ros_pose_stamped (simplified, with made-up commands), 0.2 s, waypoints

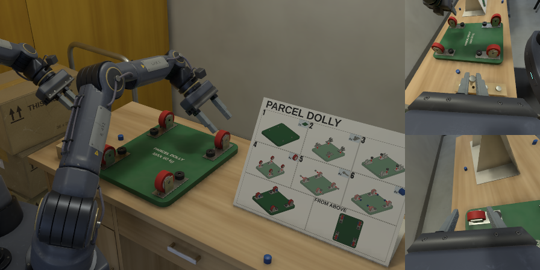R 639 -200 865, 11 -72 -68, -98 1 -17, 66. L 428 178 889, 22 -72 -65, -97 -11 -21, 14. Base. Camera -411 -912 1550, 70 52 -50, 59 -81 -2
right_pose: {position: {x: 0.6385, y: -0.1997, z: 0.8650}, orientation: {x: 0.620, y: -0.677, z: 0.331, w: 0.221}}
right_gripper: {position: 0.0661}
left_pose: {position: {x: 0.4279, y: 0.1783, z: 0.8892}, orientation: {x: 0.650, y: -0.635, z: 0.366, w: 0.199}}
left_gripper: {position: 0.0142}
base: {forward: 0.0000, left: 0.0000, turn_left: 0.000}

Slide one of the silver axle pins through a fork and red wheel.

right_pose: {position: {x: 0.6385, y: -0.1997, z: 0.8650}, orientation: {x: 0.620, y: -0.677, z: 0.330, w: 0.221}}
left_pose: {position: {x: 0.4178, y: 0.1721, z: 0.8961}, orientation: {x: 0.532, y: -0.741, z: 0.384, w: 0.141}}
left_gripper: {position: 0.0003}
